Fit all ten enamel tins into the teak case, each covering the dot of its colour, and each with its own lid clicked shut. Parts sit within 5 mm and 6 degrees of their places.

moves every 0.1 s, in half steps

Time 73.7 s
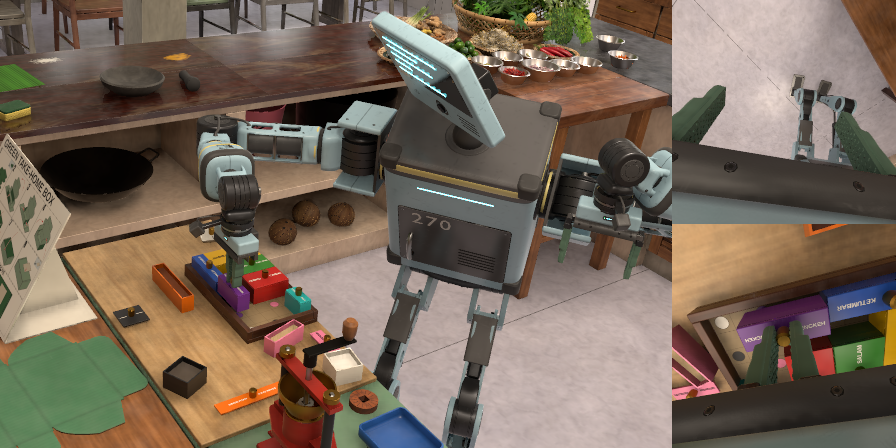C529 R469746624500600499445501584013e449696699 L641695583500600500406500533110e708673596

R497528501
R497520501
R498512499
R498506499
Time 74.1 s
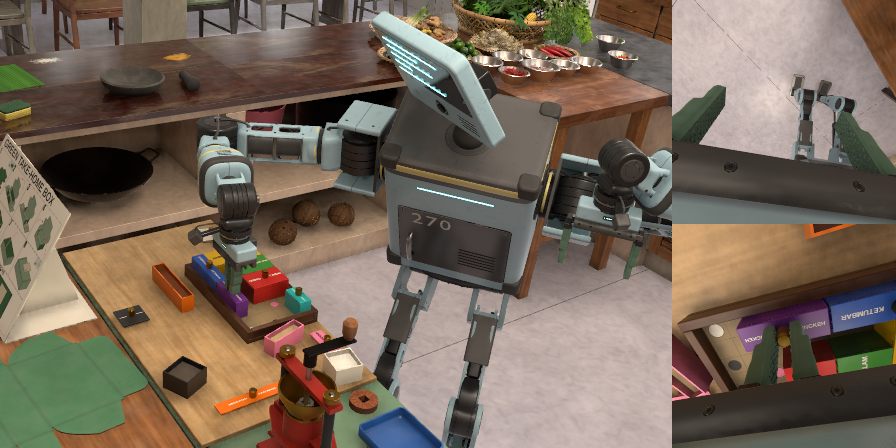C529 R468750624500600499445501584013e449697699 L641695583500600500406500533110e708673596

hold
R500500500
hold
R500500500500500500517
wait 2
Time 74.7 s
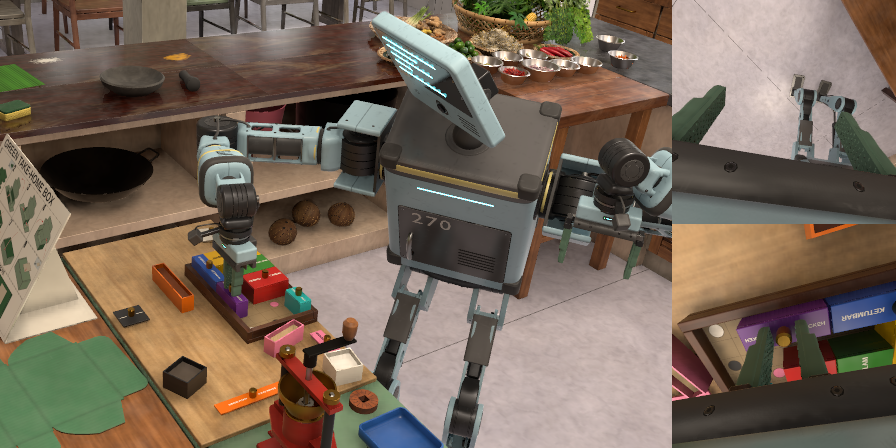C529 R468750624500600499445501584030e449697699 L641695583500600500406500533110e708673596

hold
R500498500
R500484500
R500468500e499486497
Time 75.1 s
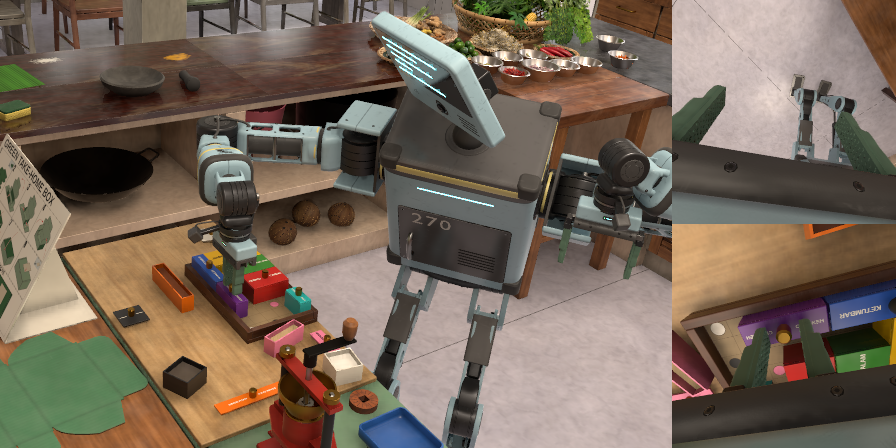C529 R468748624500600499445501584030e449697699 L641695583500600500406500533110e708673596

R492462498500494500500
R482466496502484501500
R462480490503468499500
R447494485503452499500
